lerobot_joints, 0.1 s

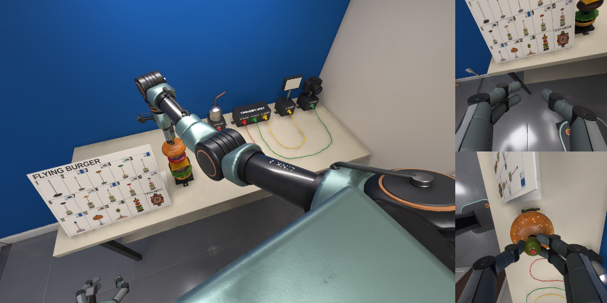R joints 58 -15 41 -8 -100 25, 661 -92 1144, 0 0 -100, 97 -23 0, 14, tips 0 -16 145, 12 16 146, -12 15 146. L joints -51 2 135 0 -37 69, 321 240 1046, 73 0 -69, -26 -93 -27, 32, tips 0 25 146, 12 -24 147, -12 -24 147. Torso joints 945. Base. Head -30 52. Camera 118 -37 1700, 53 -31 -79, -50 -87 0
{"right_j1.pos": 58.0, "right_j2.pos": -14.6, "right_j3.pos": 41.0, "right_j4.pos": -8.0, "right_j5.pos": -99.6, "right_j6.pos": 24.7, "right_grip.pos": 11, "right_thumb_x.pos": 0.0, "right_thumb_y.pos": -15.8, "right_thumb_z.pos": 145.1, "right_index_x.pos": 11.5, "right_index_y.pos": 15.9, "right_index_z.pos": 146.0, "right_middle_x.pos": -11.5, "right_middle_y.pos": 15.4, "right_middle_z.pos": 146.4, "left_j1.pos": -51.4, "left_j2.pos": 1.6, "left_j3.pos": 135.2, "left_j4.pos": 0.1, "left_j5.pos": -37.0, "left_j6.pos": 69.5, "left_grip.pos": 25, "left_thumb_x.pos": 0.0, "left_thumb_y.pos": 24.8, "left_thumb_z.pos": 145.7, "left_index_x.pos": 11.5, "left_index_y.pos": -24.1, "left_index_z.pos": 146.5, "left_middle_x.pos": -11.5, "left_middle_y.pos": -24.1, "left_middle_z.pos": 146.5, "t1.pos": 945.0, "forward.pos": 0.0, "left.pos": 0.0, "turn_left.pos": 0.0, "pan.pos": -30.0, "tilt.pos": 52.0}

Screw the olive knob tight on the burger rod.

{"right_j1.pos": 58.6, "right_j2.pos": -14.6, "right_j3.pos": 39.9, "right_j4.pos": -7.8, "right_j5.pos": -99.4, "right_j6.pos": 52.7, "right_grip.pos": 0, "right_thumb_x.pos": 0.0, "right_thumb_y.pos": 5.0, "right_thumb_z.pos": 134.9, "right_index_x.pos": 11.5, "right_index_y.pos": 0.5, "right_index_z.pos": 139.8, "right_middle_x.pos": -11.5, "right_middle_y.pos": -1.7, "right_middle_z.pos": 138.8, "left_j1.pos": -51.5, "left_j2.pos": 1.6, "left_j3.pos": 135.2, "left_j4.pos": 0.1, "left_j5.pos": -36.9, "left_j6.pos": 69.5, "left_grip.pos": 25, "left_thumb_x.pos": 0.0, "left_thumb_y.pos": 24.9, "left_thumb_z.pos": 145.7, "left_index_x.pos": 11.5, "left_index_y.pos": -24.6, "left_index_z.pos": 146.5, "left_middle_x.pos": -11.5, "left_middle_y.pos": -24.6, "left_middle_z.pos": 146.5, "t1.pos": 945.1, "forward.pos": 0.0, "left.pos": 0.0, "turn_left.pos": 0.0, "pan.pos": -30.0, "tilt.pos": 52.0}
